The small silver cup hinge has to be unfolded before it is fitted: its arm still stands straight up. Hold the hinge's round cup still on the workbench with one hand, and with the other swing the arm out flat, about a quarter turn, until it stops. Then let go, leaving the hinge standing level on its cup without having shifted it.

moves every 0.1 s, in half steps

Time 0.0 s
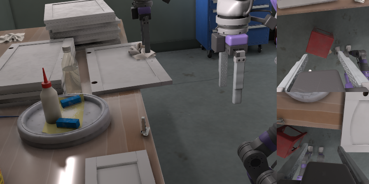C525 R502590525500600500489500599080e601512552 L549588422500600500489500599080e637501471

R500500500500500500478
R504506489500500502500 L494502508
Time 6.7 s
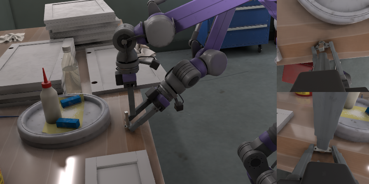C525 R483638476421557478473500596047e587531530 L488628477500600500492500600000e587533474

R502500501500528500500
R502500500500524500500
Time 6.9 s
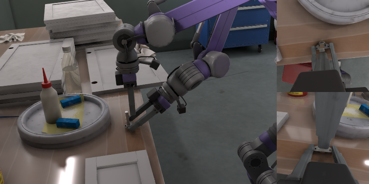C525 R484638476419557486483500599047e587532528 L488628477500600500492500600000e587533474

R500500502500518500500
R500500502500510500500
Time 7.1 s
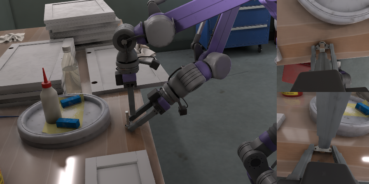C525 R484638477418557493491500600047e588533526 L488628477500600500492500600000e587533474

hold
hold
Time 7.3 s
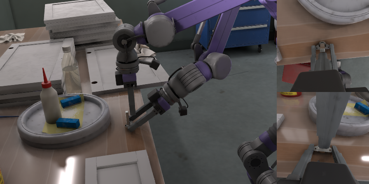C525 R484638477418557493492500600047e588533526 L488628477500600500492500600000e587533474

R500502500 L494500499
L487500499
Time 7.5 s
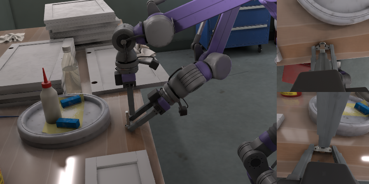C525 R484638477418557493492500600047e588533526 L487628477500600500492500600000e586534474

L481498498
L477498497
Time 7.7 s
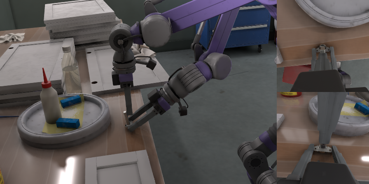C525 R484638477418557493492500600047e588533526 L486627477501600500492500600000e585535474

L470502497
L469506497
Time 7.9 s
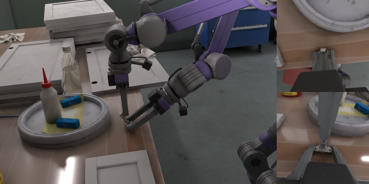C525 R484638477418557493492500600047e588533526 L482628477501600500492500600000e583539474

L469514497
L473520498
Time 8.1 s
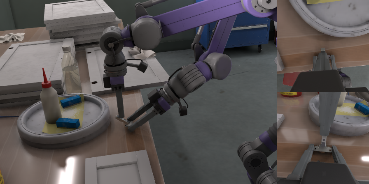C525 R484638477418557493492500600047e588533526 L479629476501600500492500600000e580543474

L479524499
L485524499
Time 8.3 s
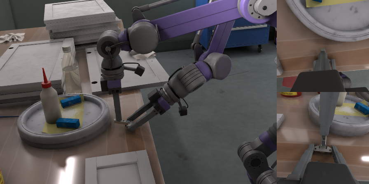C525 R484638477418557493492500600047e588533526 L477631476501600500492500600000e578547474

L491520498
L496514499
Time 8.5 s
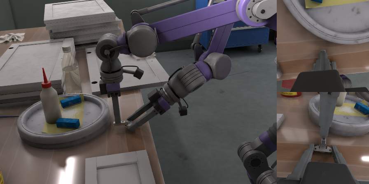C525 R484638477418557493491500600047e588533526 L476634476501600500492500600000e577549474

L498510500
L498510500
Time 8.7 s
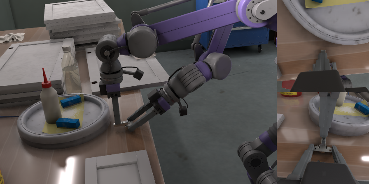C525 R484638477418557493492500600047e588533526 L476634476500600500492500600000e577550474

hold
hold
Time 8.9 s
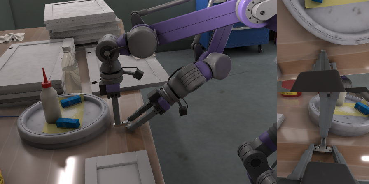C525 R484638477418557493492500600047e588533526 L476635476501600500492500600000e577550474

L500494500
L500480500
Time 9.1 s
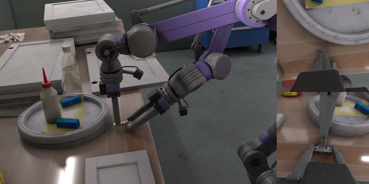C525 R484638477418557493492500600047e588533526 L476633476501600500492500600000e577550474

L500464500
R500500500500500498511 L500456500
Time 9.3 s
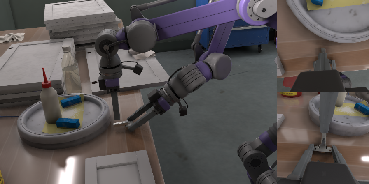C525 R484638477418557493492500600047e588533526 L476629476500600500492500600000e578548474

L500472500
L500492500
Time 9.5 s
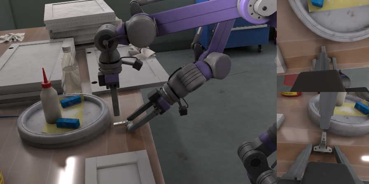C525 R484638477418557493492500600058e588533526 L476627476500600500492500600000e578547474

hold
R502498500 L500498500500502500540
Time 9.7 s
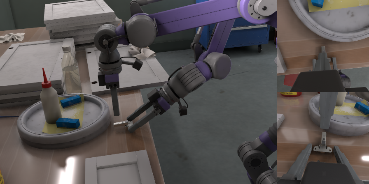C525 R484638477419558493492500600058e588533526 L476627476500600500492500600000e578547474

R513492501 L500488500500502500540
R523482503 L500476502500500500540
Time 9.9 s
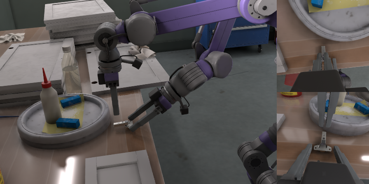C525 R486637477419558493492500600058e588532526 L475625476500600500493500600012e578547474

R537468502 L502464501500500500540
R548458503 L504454501500500500540
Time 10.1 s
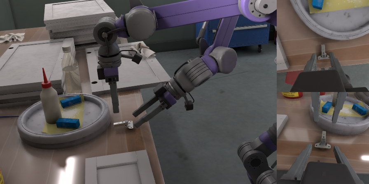C525 R489634477419558493492500600058e591528527 L476622476501600500493500600034e579546474

R554448504 L510446500500500500540
R554442504 L515442501500500502532
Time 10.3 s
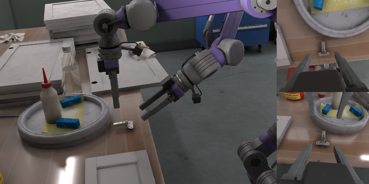C525 R496626478419558493491500600058e596523530 L477614476500600500492500600070e580544474

R544450504 L515452501
R531466503 L513468501
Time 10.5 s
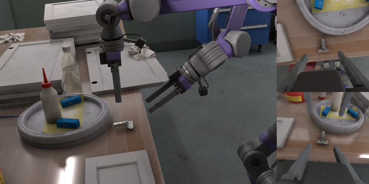C525 R501621478419558493491500600058e601518532 L479609476500600500492500600080e582540474

R515484501 L504484501
hold
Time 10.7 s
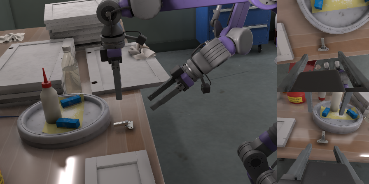C525 R502620478419558493491500600058e602516534 L479608476500600500492500600080e583538474

R500500500 L500500500
hold
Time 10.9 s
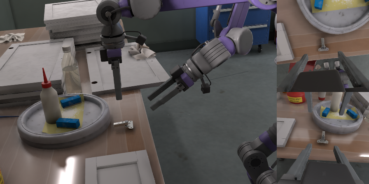C525 R502620478419558493491500600058e602516534 L479608476500600500492500600080e583538474

hold
hold
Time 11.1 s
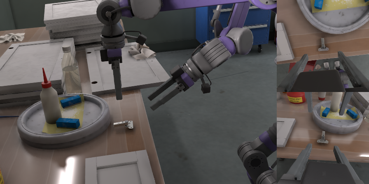C525 R502620478419558493492500600058e603516534 L479608476500600500492500600080e583538474

hold
hold
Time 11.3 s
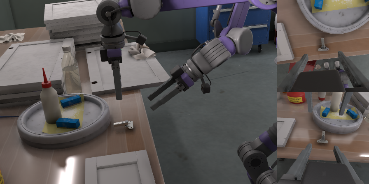C525 R502620478419558493492500600058e602516534 L479608476500600500492500600080e583538474

hold
hold
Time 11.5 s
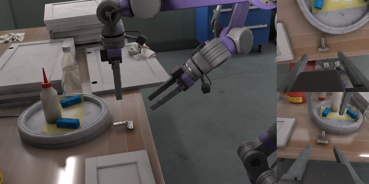C525 R502620478419558493492500600058e602516534 L479608476500600500492500600080e583538474

hold
hold
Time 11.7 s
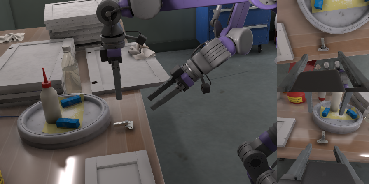C525 R502620478419558493492500600058e602516534 L479608476500600500492500600080e583538474

done
